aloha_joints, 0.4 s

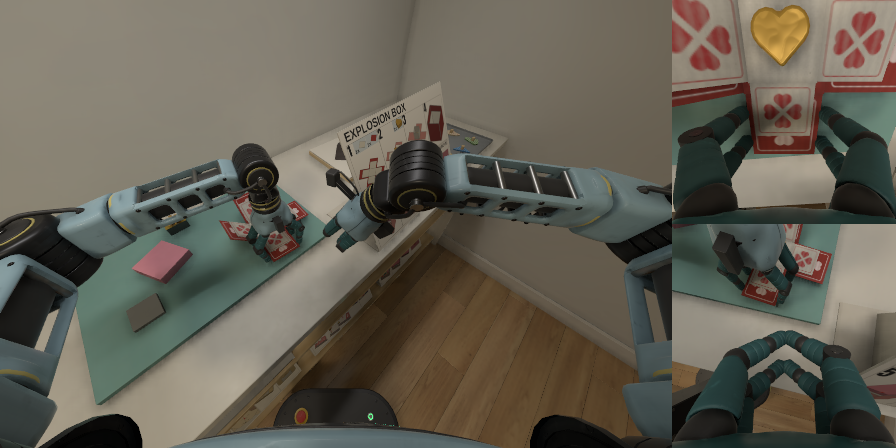R joints 92 42 -85 125 -100 66 -62, 422 0 920, 28 45 -85, 85 -53 0, 0, tips 19 -3 130, 19 6 131, -19 5 130, -19 -5 130. L joints 77 41 -79 104 -99 95 10, 461 141 828, 0 0 -100, 61 -79 0, 71, tips 19 43 131, 19 -44 131, -19 -43 131, -19 44 131. Torso joints 583. Base. Camera 132 0 1280, 66 0 -75, 0 -100 0
[1.345, 0.718, -1.370, 1.821, -1.726, 1.658, 0.170, 0.63, 0.019, 0.043, 0.131, 0.019, -0.044, 0.131, -0.019, -0.043, 0.131, -0.019, 0.044, 0.131, 1.604, 0.727, -1.480, 2.176, -1.738, 1.146, -1.087, 0.00, 0.019, -0.003, 0.130, 0.019, 0.006, 0.131, -0.019, 0.005, 0.130, -0.019, -0.005, 0.130, 0.583, 0.000, 0.000, 0.000]

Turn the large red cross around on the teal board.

[1.339, 0.822, -1.374, 1.901, -1.713, 1.643, -0.191, 0.50, 0.019, 0.041, 0.131, 0.019, -0.040, 0.131, -0.019, -0.038, 0.131, -0.019, 0.039, 0.131, 1.604, 0.725, -1.481, 2.174, -1.738, 1.146, -1.087, 0.00, 0.019, 0.022, 0.113, 0.019, -0.032, 0.100, -0.019, -0.031, 0.101, -0.019, 0.031, 0.101, 0.583, 0.000, 0.000, 0.000]
